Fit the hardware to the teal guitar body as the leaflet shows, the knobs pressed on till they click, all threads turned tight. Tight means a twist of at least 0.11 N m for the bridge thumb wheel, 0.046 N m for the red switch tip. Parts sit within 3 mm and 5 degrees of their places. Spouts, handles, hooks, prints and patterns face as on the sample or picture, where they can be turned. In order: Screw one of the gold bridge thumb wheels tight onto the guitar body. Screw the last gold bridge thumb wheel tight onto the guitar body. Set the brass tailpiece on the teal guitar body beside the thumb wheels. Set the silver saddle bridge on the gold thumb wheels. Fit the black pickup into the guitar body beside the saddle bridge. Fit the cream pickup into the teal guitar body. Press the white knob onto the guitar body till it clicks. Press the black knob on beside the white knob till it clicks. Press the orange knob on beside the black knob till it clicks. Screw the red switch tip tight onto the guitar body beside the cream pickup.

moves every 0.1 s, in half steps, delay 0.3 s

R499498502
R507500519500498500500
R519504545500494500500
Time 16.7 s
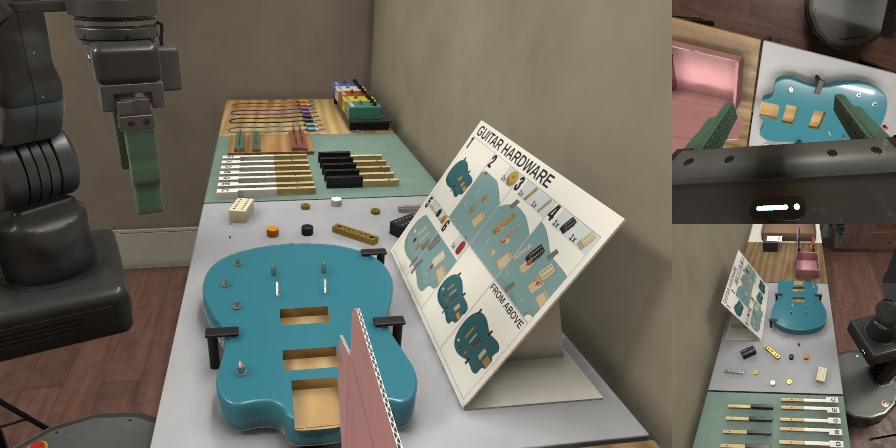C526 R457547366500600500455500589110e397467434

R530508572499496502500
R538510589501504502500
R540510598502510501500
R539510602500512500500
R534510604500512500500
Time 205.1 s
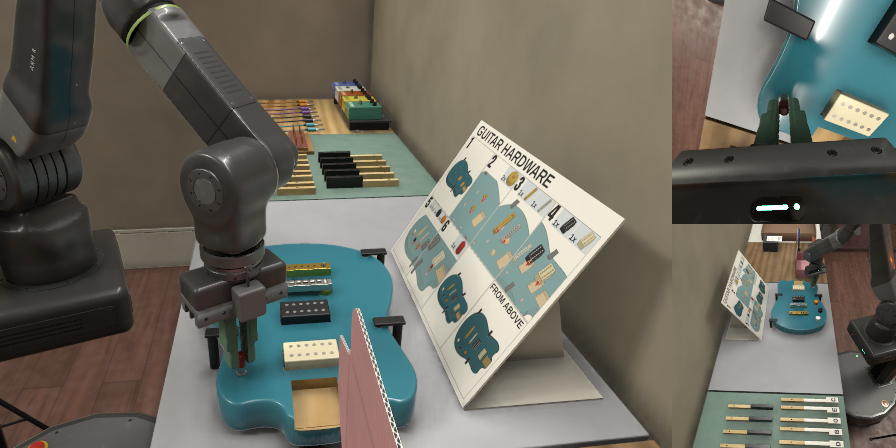C526 R474609379500600500586500551011e430481421

R498498501500610500500
R498498501498610499500
R498498501500612500500
R498498501500612500500
R498498499498610499500
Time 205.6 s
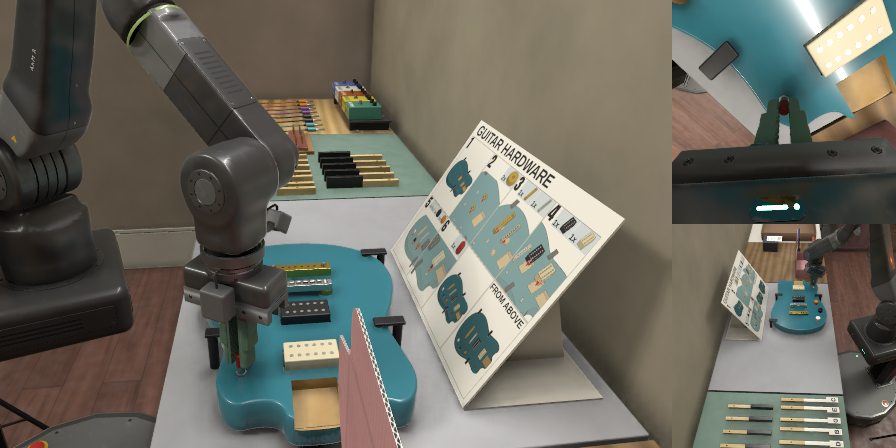C526 R474609379500600500588501452011e430481421

R498498499498610499500
R498498501498604499500
R498498501498566499500
hold
hold
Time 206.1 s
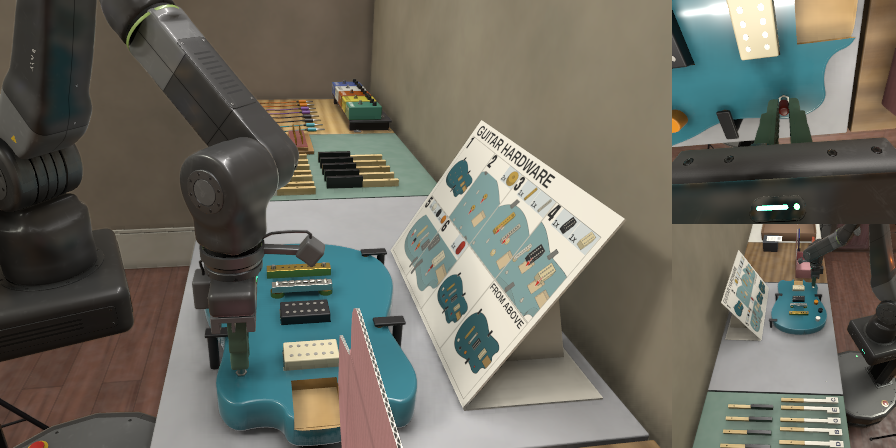C526 R474609379500600500503500400010e430481421

R498498501500500500500
hold
R498498501500500500510
R498498501500500500508
hold
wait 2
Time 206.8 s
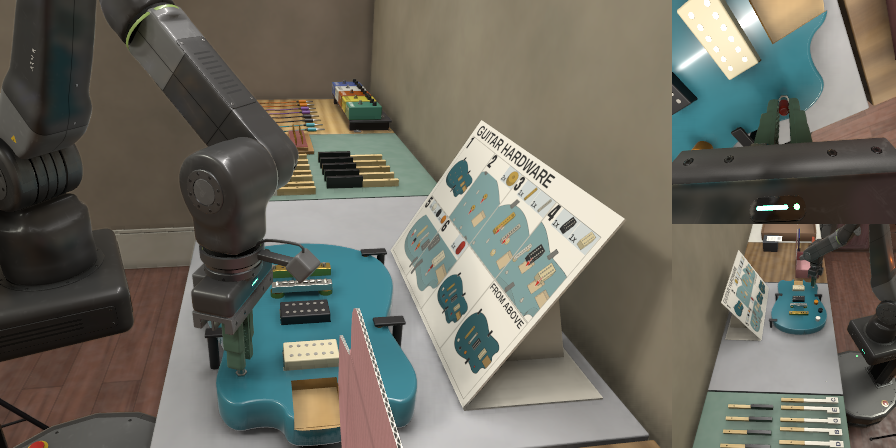C526 R474609379500600500474500404010e430481421

hold
R500498500500492500500
R500498500500454500500
R499500502500412500500
R498500501500392500500
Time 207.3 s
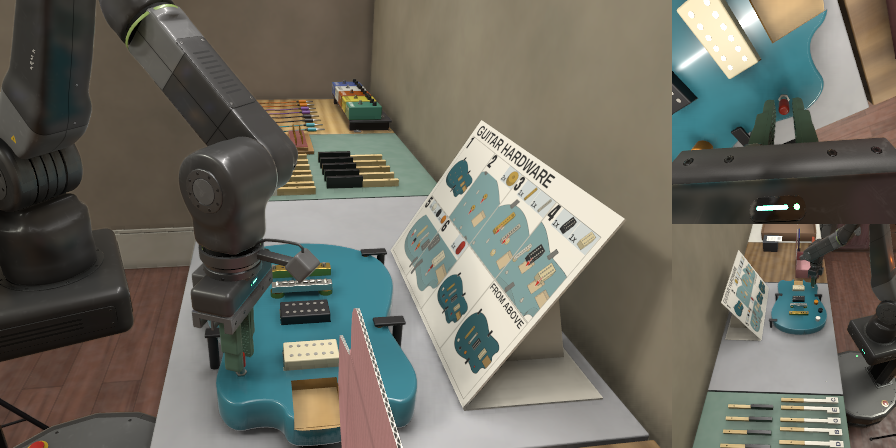C526 R474609379500600500474500403018e429481421

R498498501500390500500
R498498501500390500500
R499498502500388500500
R499500502500388500500
R500500500500390500500
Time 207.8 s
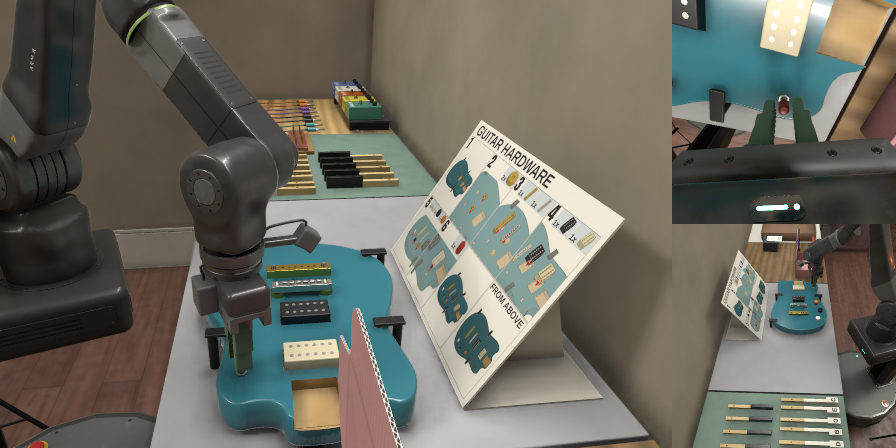C526 R474609379500600500556500417018e430481421

R498498499500390500500
R498498501500388500500
R498498501500388500500
R499498502500390500500
R499498502500390500500
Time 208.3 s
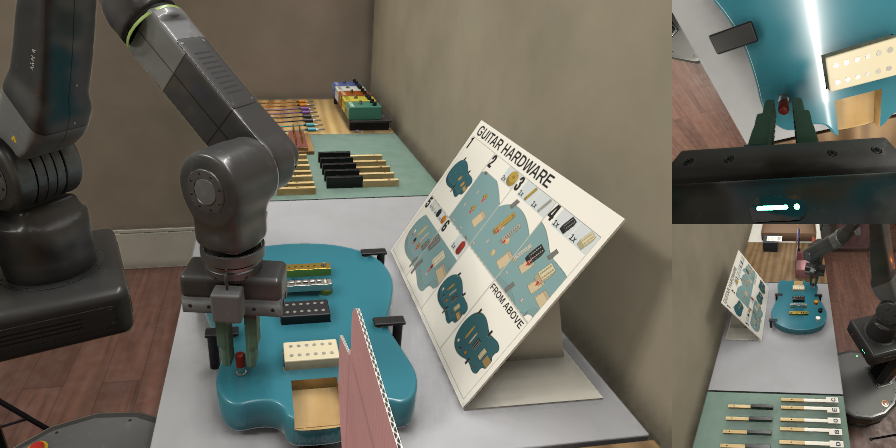C526 R474609379500600500600500506018e430481421

R499500502500390500500
R498500501500390500500
R498498501500388500500
R498498501500388500500
R500498500500390500500
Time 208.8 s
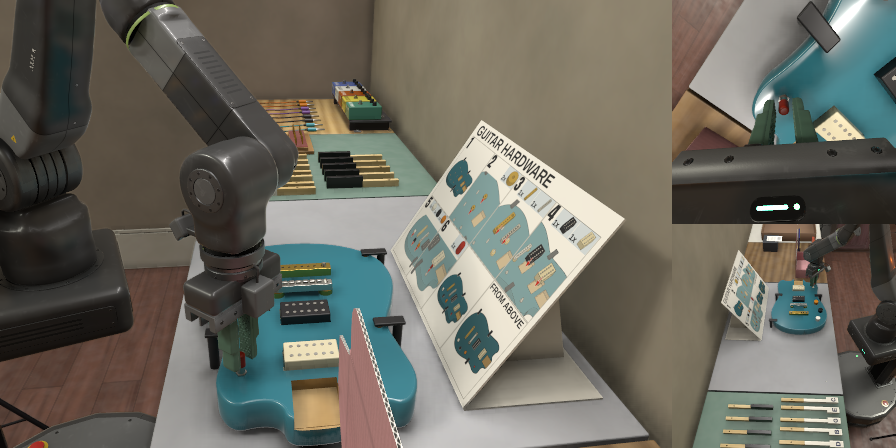C526 R474609379500600500545500589018e430481421

R500500500500390500500
R498500501500388500500
R498498501500388500500
R498498501500390500500
R499498502500390500500
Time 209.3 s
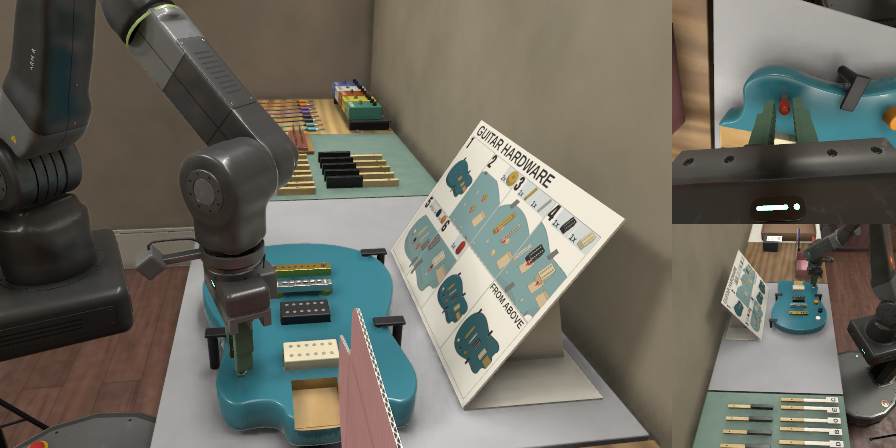C526 R474609379500600500445500584018e430481421

R499500502500390500500
R499500502500390500500
R498498501500396500500
R498498501501434498500
hold
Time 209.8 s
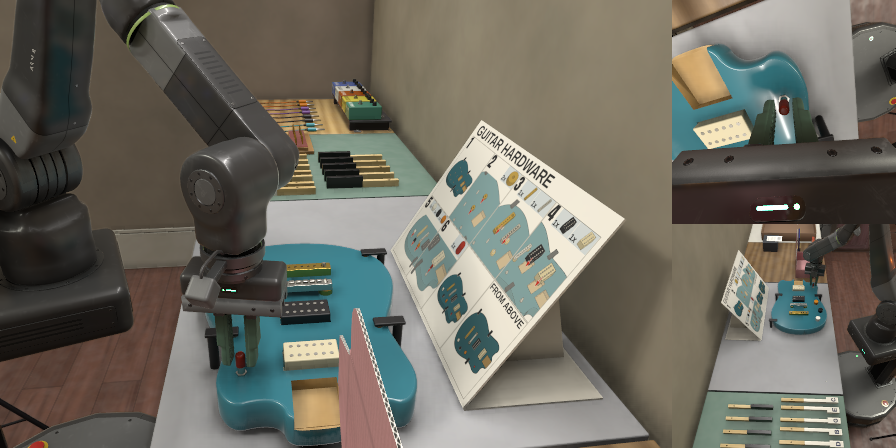C526 R474609379499600500400499495018e430481421

hold
R500498500498500499482
hold
hold
hold
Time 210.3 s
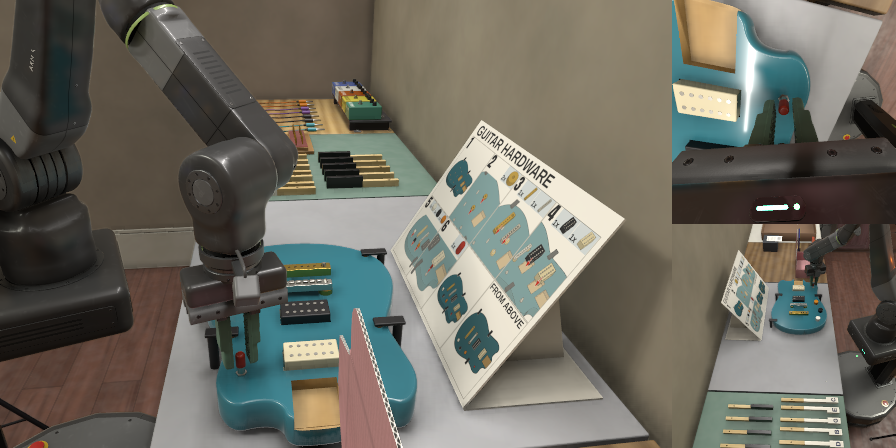C526 R474609379500600500410500457018e430481421

hold
hold
R498500501500508500500
R498500501500546500500
R498500501500588500500
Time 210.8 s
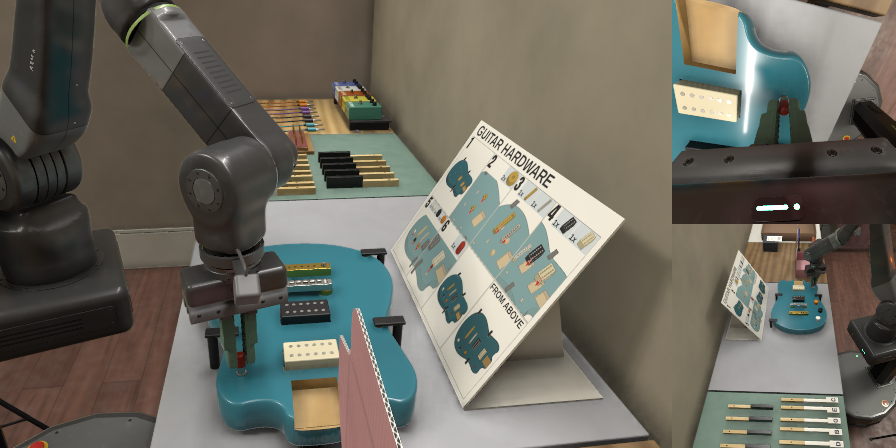C526 R474609379500600500410500457011e429481421

R498500501500606500500
R498500501502610501500
R498500501502612501500
R499500502499612502500
R499500502499610502500
